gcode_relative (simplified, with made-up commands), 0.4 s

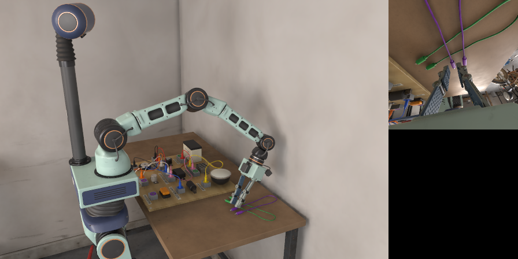R 510 -138 40, -51 -7 -86, 13 -99 0, 22. Base. Camera -200 -1309 873, 38 86 -35, 91 -41 -1

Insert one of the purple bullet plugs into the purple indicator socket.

G91 G1 X0.2 Y-0.3 Z-13.6 A0.0 B0.0 C0.2 S21.8
